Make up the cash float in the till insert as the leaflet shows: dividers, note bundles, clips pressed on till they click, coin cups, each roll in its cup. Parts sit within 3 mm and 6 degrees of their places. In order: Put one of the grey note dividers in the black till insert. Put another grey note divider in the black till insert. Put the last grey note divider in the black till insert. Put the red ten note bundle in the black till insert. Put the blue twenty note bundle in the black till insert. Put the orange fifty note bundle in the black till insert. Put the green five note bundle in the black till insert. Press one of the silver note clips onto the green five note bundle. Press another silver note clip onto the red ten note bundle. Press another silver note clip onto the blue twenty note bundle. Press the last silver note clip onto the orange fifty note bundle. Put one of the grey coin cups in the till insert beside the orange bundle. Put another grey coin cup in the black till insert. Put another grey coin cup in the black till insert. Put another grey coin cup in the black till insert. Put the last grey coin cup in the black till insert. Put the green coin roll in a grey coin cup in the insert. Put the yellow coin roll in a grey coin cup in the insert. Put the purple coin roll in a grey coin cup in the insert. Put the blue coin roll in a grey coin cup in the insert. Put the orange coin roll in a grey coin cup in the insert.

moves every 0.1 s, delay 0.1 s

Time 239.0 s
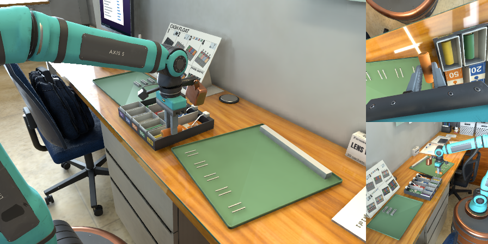C530 R491618445501600499447501585022

R456499563501497500500
R457499560
R460500556501498501500
R466501547501498501500
R474504535501498501500
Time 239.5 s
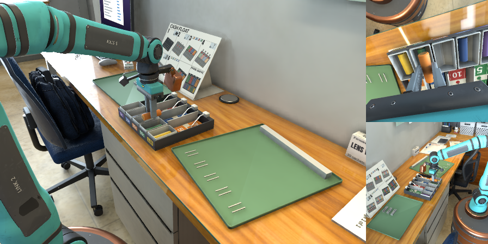C530 R472618472501600499443501582022

R484507522
R492509511
R497509504
hold
hold
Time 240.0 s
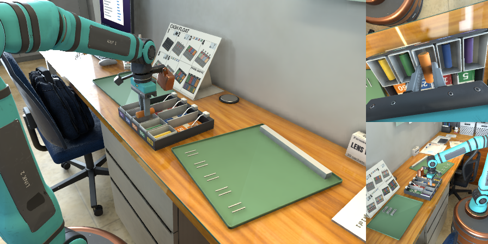C530 R466622480500600500442500582022

hold
R500504498500499500500
R500511498
R500519498
R500522499
R500519499
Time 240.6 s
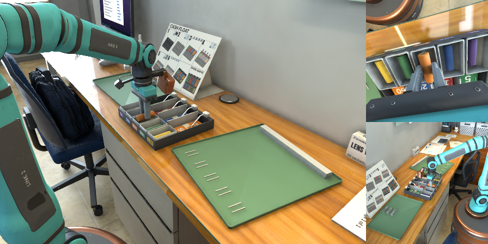C530 R466626479500600500442500581022

R500512499
R499505499
R499501499
hold
hold
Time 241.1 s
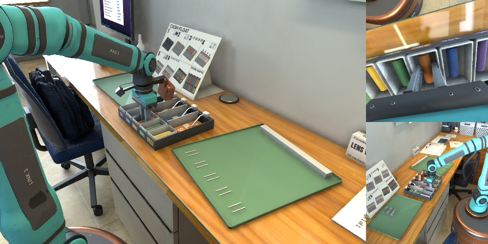C530 R466632479500600500442500581022

hold
R500499499500500500515
R500499499500500500504
hold
R499499499
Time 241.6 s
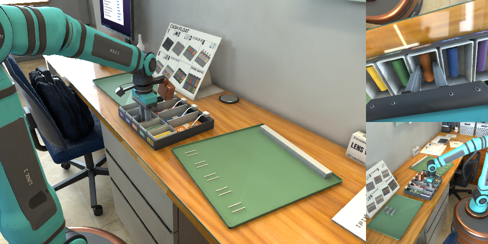C530 R467632479500600500442500581026

R499495499
R499488499
R500476500
R502463500
R506453503
